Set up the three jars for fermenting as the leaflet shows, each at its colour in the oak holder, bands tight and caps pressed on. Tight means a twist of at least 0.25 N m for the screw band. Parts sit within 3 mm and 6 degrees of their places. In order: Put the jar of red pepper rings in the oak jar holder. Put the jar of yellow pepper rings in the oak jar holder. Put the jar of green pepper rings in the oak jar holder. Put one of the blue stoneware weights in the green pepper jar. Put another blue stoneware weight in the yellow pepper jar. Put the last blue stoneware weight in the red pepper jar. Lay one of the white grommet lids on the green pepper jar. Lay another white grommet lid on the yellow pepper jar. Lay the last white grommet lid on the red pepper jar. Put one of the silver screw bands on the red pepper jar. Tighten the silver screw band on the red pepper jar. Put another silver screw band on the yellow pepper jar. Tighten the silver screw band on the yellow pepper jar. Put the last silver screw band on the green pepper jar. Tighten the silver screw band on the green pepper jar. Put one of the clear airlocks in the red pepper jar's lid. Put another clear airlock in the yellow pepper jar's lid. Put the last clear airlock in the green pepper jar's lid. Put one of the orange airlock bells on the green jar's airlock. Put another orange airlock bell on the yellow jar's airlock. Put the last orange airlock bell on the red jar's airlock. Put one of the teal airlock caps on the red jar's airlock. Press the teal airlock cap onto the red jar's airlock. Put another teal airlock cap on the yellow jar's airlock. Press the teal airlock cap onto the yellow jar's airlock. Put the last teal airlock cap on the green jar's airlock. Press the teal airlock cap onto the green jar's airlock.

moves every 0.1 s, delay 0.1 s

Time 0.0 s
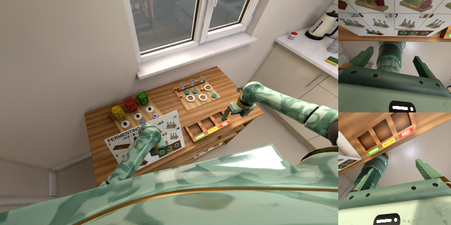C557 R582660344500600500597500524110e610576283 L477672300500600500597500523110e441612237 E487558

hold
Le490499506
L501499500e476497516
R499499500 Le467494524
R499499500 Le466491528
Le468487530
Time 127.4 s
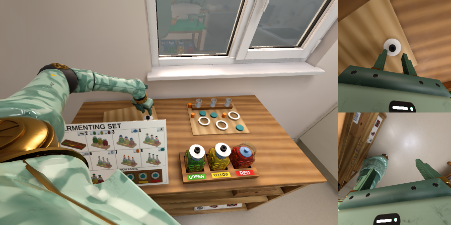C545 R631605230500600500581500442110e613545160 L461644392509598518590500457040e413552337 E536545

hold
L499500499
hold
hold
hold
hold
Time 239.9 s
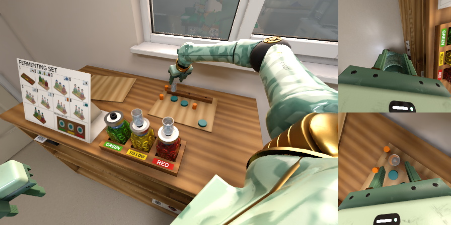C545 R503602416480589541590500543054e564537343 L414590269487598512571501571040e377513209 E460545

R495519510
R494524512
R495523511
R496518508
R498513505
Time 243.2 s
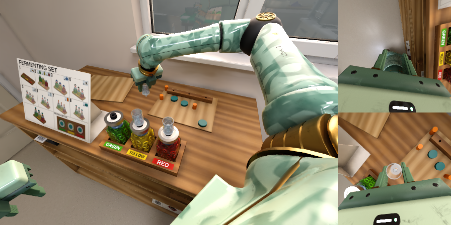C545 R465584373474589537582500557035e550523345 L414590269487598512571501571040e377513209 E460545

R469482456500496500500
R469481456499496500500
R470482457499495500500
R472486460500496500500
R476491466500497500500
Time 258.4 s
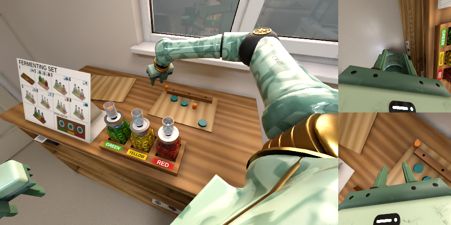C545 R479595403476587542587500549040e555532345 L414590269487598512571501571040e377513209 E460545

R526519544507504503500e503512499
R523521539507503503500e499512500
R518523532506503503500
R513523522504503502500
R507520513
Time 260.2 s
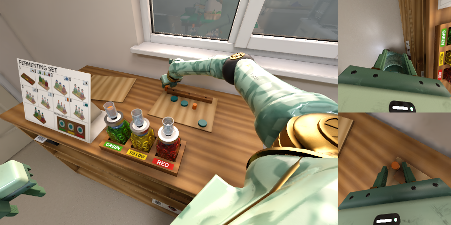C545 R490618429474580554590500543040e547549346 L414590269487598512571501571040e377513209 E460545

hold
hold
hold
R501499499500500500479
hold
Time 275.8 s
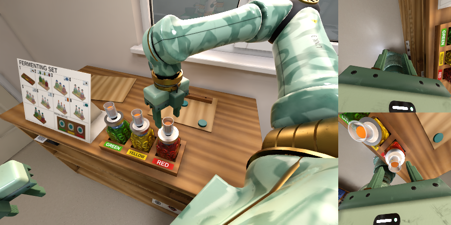C545 R494576319500600500576500565060e563516340 L414590269487598512571501571040e377513209 E460545

R518484516
R528496525
R535508532
R538514534
R538517534
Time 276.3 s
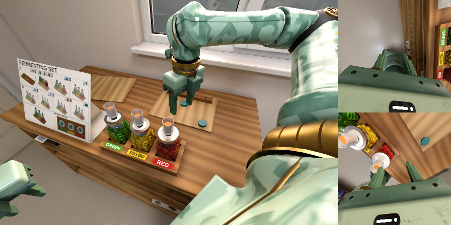C545 R506573331499600500576501565060e577521336 L414590269487598512571501571040e377513209 E460545

R537518533
R536521533500501499500
R536525532
R534530530
R530535526
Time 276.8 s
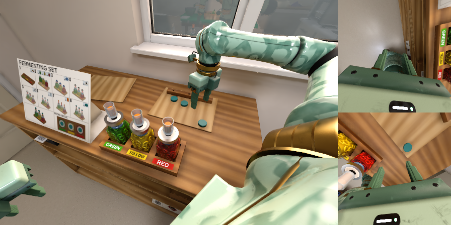C545 R525584348499600499576501565060e593535327 L414590269487598512571501571040e377513209 E460545

R524540522
R518545517
R512546510502500500500
R507542505
R503534502
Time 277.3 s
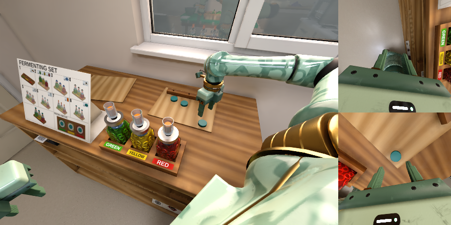C545 R535607357500600500576500565060e598540323 L414590269487598512571501571040e377513209 E460545

R501526500
R500517499
hold
R500501500
hold
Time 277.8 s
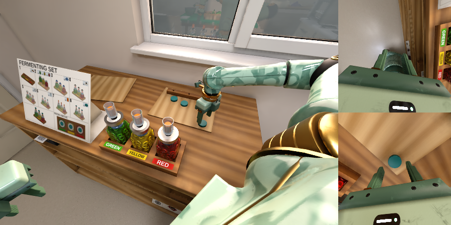C545 R536617358500600500576500565060e597541324 L414590269487598512571501571040e377513209 E460545

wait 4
R500511500
R500522500
R500523500
R500516500
R501508500500501500500
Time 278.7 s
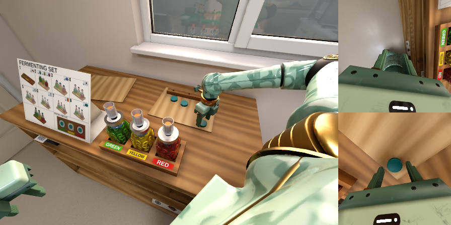C545 R536624358500600500576500565060e595541326 L414590269487598512571501571040e377513209 E460545

hold
R500500499500500500500
hold
hold
hold
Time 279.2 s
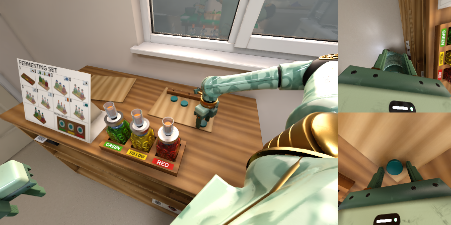C545 R536626358500600500577500564060e594541327 L414590269487598512571501571040e377513209 E460545

R500499500500500500469
hold
hold
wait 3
R500484499
R499467498
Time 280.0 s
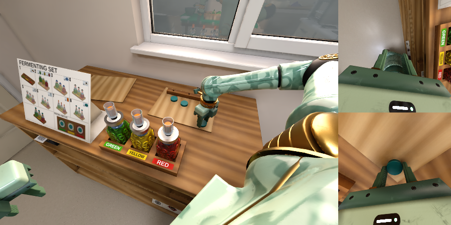C545 R536626358500600500577500564042e594541327 L414590269487598512571501571040e377513209 E460545

R495455495
R490451491
R485450486
R480452481
R474456476
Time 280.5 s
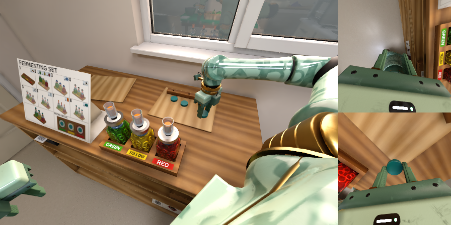C545 R532604354500600500577500564042e597540324 L414590269487598512571501571040e377513209 E460545

R470459473499499500500
R468463470
R466467468
R465469467e470475519 Le500501500
R465469467
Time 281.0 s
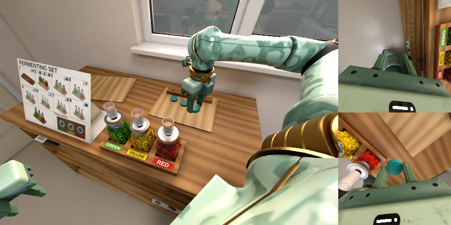C545 R516583340500600500576500565042e588533331 L414590269487598512571501571040e377513209 E460545

R465469467
R465472467
R467482469
R472493473
R482505482
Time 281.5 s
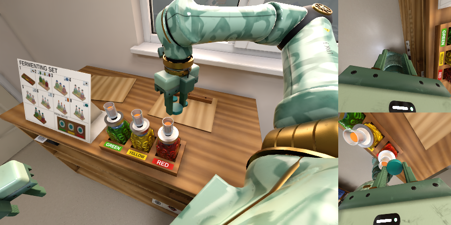C545 R498569324500600500576500565042e569519339 L414591269487598512571501571040e377514209 E460545

R493514492
R499512498
R500504499500499500500
hold
hold
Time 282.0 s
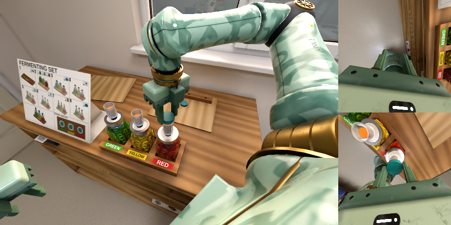C545 R493573319500600500576500565042e562518341 L414591269487598512571501571040e377514209 E460545

hold
hold
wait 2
R501503500
R501506500
R501507499
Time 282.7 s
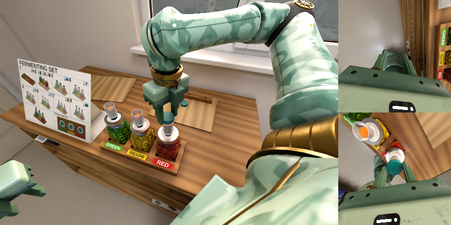C545 R494574319500600500575500566042e562518341 L414591269487598512571501571040e377514209 E460545

R500506499
R500505500
R501503500
R501502500
hold
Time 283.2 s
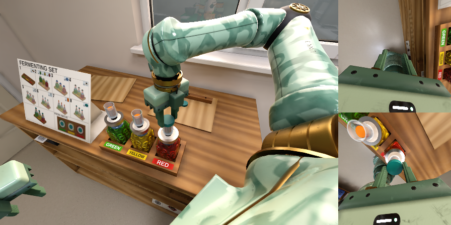C545 R494577319500600500575500566042e562520342 L414591269487598512571501571040e377514209 E460545

hold
hold
R500499499500500500510
R500499499500500500507
hold
hold
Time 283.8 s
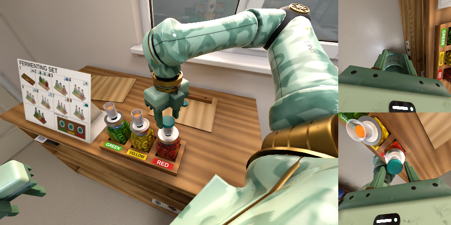C545 R494577319500600500575500566049e562520342 L414591269487598512571501571040e377514209 E460545

R500497500
R500492500
R500491500
R501495499
hold
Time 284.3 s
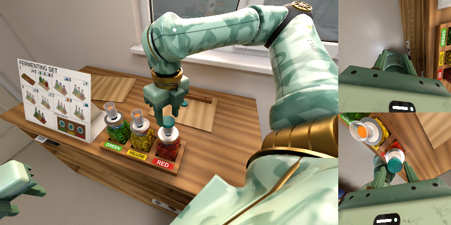C545 R494575319500600500576500566049e562519341 L414591269487598512571501571040e377514209 E460545

hold
hold
R500499500500500500460
R499499500500500500460
R499500500500500500460
R500500500
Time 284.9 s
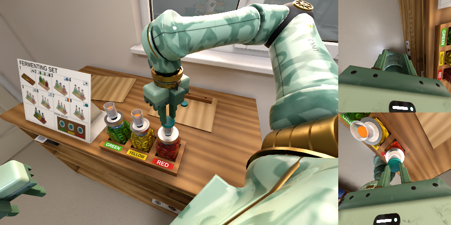C545 R494574319500600500575500566010e562519341 L414591269487598512571501571040e377514209 E460545

hold
hold
R500501500
R500505500
R500509499
R501513499
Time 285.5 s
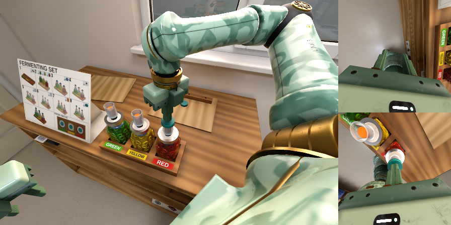C545 R493575319500600500576500566000e562519341 L414591269487598512571501571040e377514209 E460545

R501515499
hold
R501509499
R501501499
R501497499
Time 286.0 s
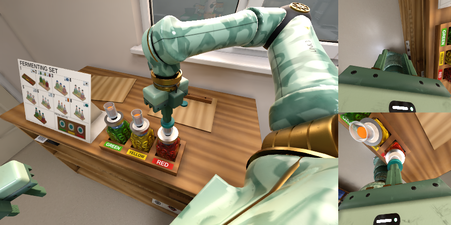C545 R493576319500600501576500566000e562520342 L414591269487598512571501571040e377514209 E460545

R501496499
hold
hold
hold
R502487505500501500540
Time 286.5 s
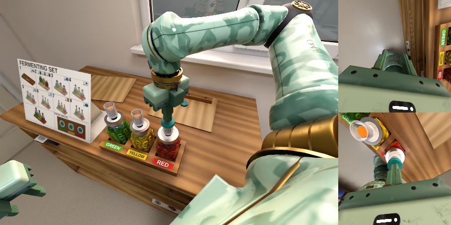C545 R493575319500600500575500566000e562519341 L414591269487598512571501571040e377514209 E460545

R504477513500501500540
R508486527500502500540
R512504540500504500520
R514518546500505500500
R514524546501505500500
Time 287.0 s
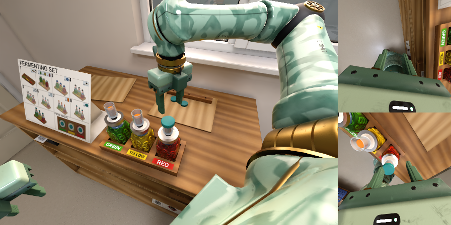C545 R497570330500600499578500563060e568520340 L414591269487598512571501571040e377514209 E460545

R514527545501505500500
R514528545501504500500
R514528545501504500500
R513528545501505500500
R513527545501505500500
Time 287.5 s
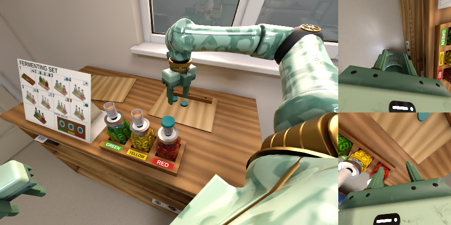C545 R504584354500600499583501556060e575530339 L414591269487598512571501571040e377514209 E460545

R514527545501505500500
R514527545501505500500
R513528545501505500500
R512528544501504500500
R512529542502504500500
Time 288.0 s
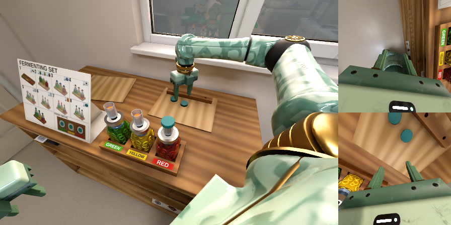C545 R511599378500600499588501548060e572536341 L414591269487598512571501571040e377514209 E460545

R510529535502504500500
R507529527502504500500e485510505
R504525516e488507504
R502520508
R501511503
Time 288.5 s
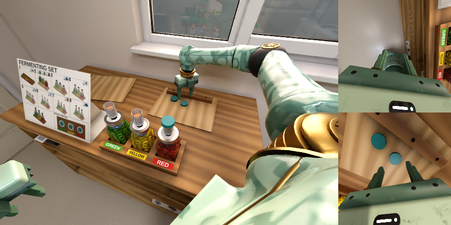C545 R516613394500600499591500542060e564541343 L414590269487598512571501571040e377514209 E460545

hold
hold
hold
hold
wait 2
R500511499
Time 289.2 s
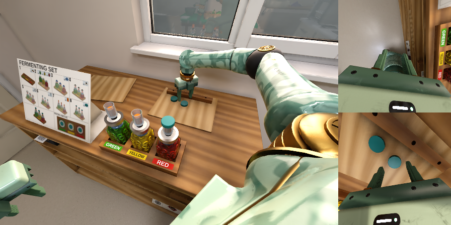C545 R516617395500600500591500542060e563542344 L414590269487598512571501571040e377514209 E460545

R500522499
R500523500
R500517500
R500509499
hold
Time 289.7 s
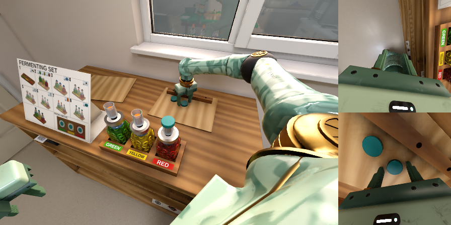C545 R516626395500600500591500542060e561546344 L414590269487598512571501571040e377514209 E460545

hold
hold
R500499500500500500469
hold
hold
hold
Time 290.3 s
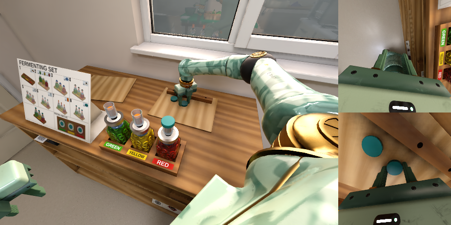C545 R516626395500600500591500542042e561547344 L414590269487598512571501571040e377514209 E460545

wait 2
R499485498
R497470495
R491462486
R485461478499500500500
R479463471
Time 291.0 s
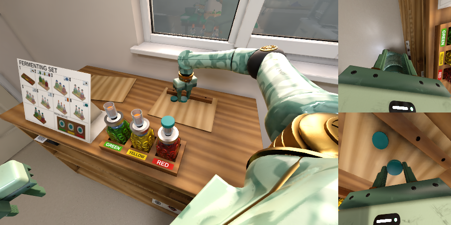C545 R513614391500600501591500542042e564542343 L414590269487598512571501571040e377514209 E460545

R476466467
R474469464e499484500
R474471463e495483501
R473473462
R473473462
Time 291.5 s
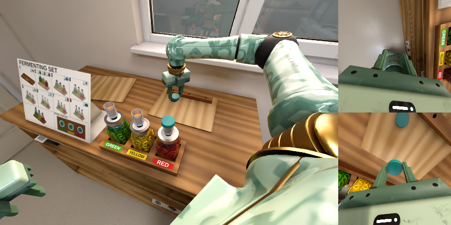C545 R500597374500600501591500542042e566534343 L414590269487598512571501571040e377514209 E460545

R473472462
R473472462
R473472462
R473472462499499500500
R473472463
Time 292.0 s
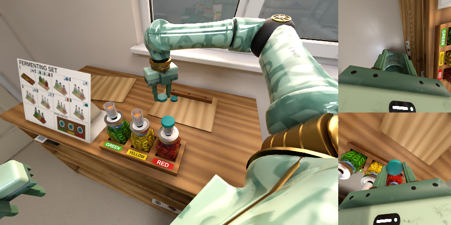C545 R486582354500600501590500543042e559525344 L414590269487598512571501571040e377514209 E460545

R474473463
R474473463
R474476464
R477486467
R481497472
